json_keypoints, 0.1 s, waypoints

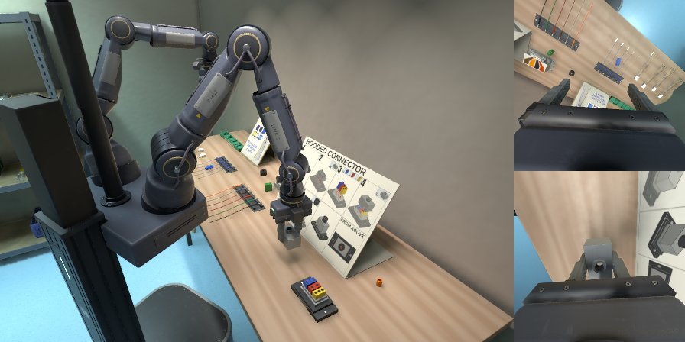R 213 -476 90, -2 4 -100, 85 -53 -4, 42. L 510 62 369, 0 0 -100, 0 100 0, 110. Base. Camera -399 -830 669, 71 54 -46, 59 -81 -4
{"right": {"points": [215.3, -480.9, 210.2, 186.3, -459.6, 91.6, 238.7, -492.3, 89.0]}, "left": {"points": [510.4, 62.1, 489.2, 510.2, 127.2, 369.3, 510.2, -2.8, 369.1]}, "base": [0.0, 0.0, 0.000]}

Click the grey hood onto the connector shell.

{"right": {"points": [178.3, -535.7, 213.9, 153.8, -516.6, 95.1, 197.4, -545.0, 93.0]}, "left": {"points": [510.1, 62.2, 489.3, 510.0, 127.3, 369.3, 510.0, -2.7, 369.2]}, "base": [1.0, 0.3, 0.001]}
